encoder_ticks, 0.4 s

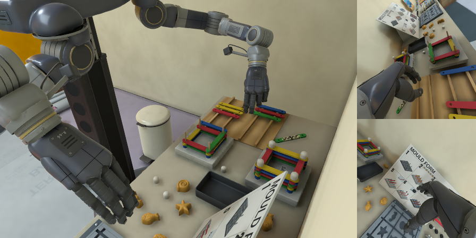R joints 99 74 -53 103 82 -91 -3, 371 -472 1053, 0 0 -100, 100 0 0, 96, tips 15 -12 123, 21 106 124, 4 106 125, -13 107 122, -28 104 102. L joints 46 73 -85 86 97 -65 -44, 497 110 891, 0 0 -100, -21 98 0, 19, tips 15 -30 125, 24 -63 126, 6 -64 125, -10 -40 66, -21 -39 59. Torso joints 546. Base. Camera 629 -660 1397, -38 72 -58, 90 43 -7
3170,2890,1439,3223,2985,1009,2011,96,15,-12,123,21,106,124,4,106,125,-13,107,122,-28,104,102,2567,2875,1078,3026,3151,1310,1549,19,15,-30,125,24,-63,126,6,-64,125,-10,-40,66,-21,-39,59,546,0,0,2048

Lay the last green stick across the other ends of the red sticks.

3170,2890,1440,3224,2986,1008,2011,96,15,-12,123,21,106,124,4,106,125,-13,107,122,-28,104,102,2513,2860,1124,2778,3254,1115,1136,19,15,-30,125,24,-63,126,6,-64,125,-10,-40,66,-21,-39,59,546,0,0,2048
